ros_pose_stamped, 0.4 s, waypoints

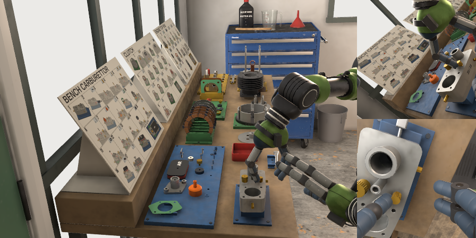R 404 -28 77, 0 0 -100, -97 -22 0, 46, tips 0 -36 146, 12 28 147, -12 28 147. L 381 138 163, 56 -83 6, -51 -40 -76, 126, tips 0 75 145, 12 -74 147, -12 -74 147. Base. Camera 623 868 608, 1 -93 -37, -100 1 -6
right_pose: {position: {x: 0.4037, y: -0.0284, z: 0.0768}, orientation: {x: -0.782, y: 0.623, z: 0.000, w: 0.002}}
right_gripper: {position: 0.0465}
right_thumb: {thumb_x: 0.0000, thumb_y: -0.0358, thumb_z: 0.1463}
right_index: {index_x: 0.0115, index_y: 0.0279, index_z: 0.1468}
right_middle: {middle_x: -0.0115, middle_y: 0.0277, middle_z: 0.1467}
left_pose: {position: {x: 0.3808, y: 0.1378, z: 0.1628}, orientation: {x: 0.413, y: -0.547, z: 0.727, w: 0.039}}
left_gripper: {position: 0.1261}
left_thumb: {thumb_x: 0.0000, thumb_y: 0.0752, thumb_z: 0.1454}
left_index: {index_x: 0.0115, index_y: -0.0741, index_z: 0.1465}
left_middle: {middle_x: -0.0115, middle_y: -0.0741, middle_z: 0.1465}
base: {forward: 0.0000, left: 0.0000, turn_left: 0.000}

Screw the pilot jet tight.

right_pose: {position: {x: 0.4119, y: -0.0332, z: 0.0778}, orientation: {x: -0.780, y: 0.625, z: 0.000, w: -0.001}}
right_gripper: {position: 0.0353}
right_thumb: {thumb_x: 0.0000, thumb_y: -0.0237, thumb_z: 0.1445}
right_index: {index_x: 0.0115, index_y: 0.0282, index_z: 0.1468}
right_middle: {middle_x: -0.0115, middle_y: 0.0278, middle_z: 0.1466}
left_pose: {position: {x: 0.3802, y: 0.1358, z: 0.1633}, orientation: {x: 0.413, y: -0.548, z: 0.727, w: 0.039}}
base: {forward: 0.0000, left: -0.0001, turn_left: -0.001}
